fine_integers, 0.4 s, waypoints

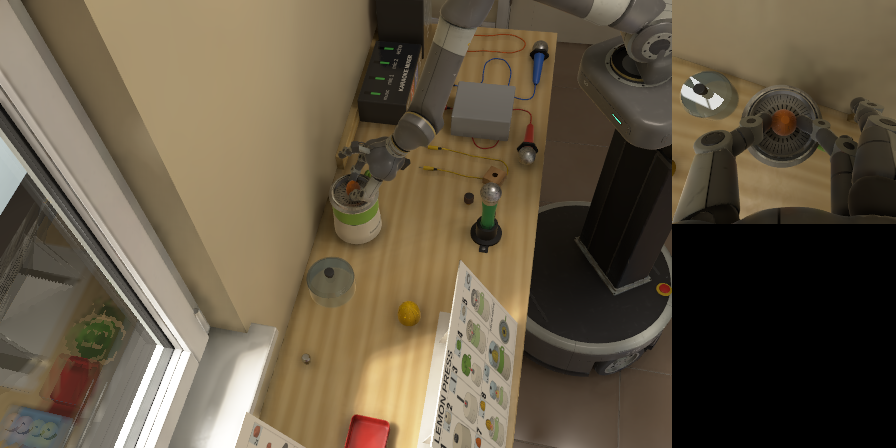R 715 -152 185, 57 -23 -79, -32 -95 4, 31, tips 0 -28 175, 30 95 176, 0 26 178, -30 95 176. Base. Camera 998 915 1595, -11 -56 -82, -93 34 -11
71524,-15195,18464,28069,-4458,9582,3091,0,-2798,17540,3034,9505,17609,0,2623,17763,-3034,9452,17613,0,0,0

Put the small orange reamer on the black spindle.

71565,-15211,17490,28062,-4452,9594,1628,0,-339,16563,3034,9468,17625,0,-1281,15966,-3034,9445,17619,-1,-1,-1
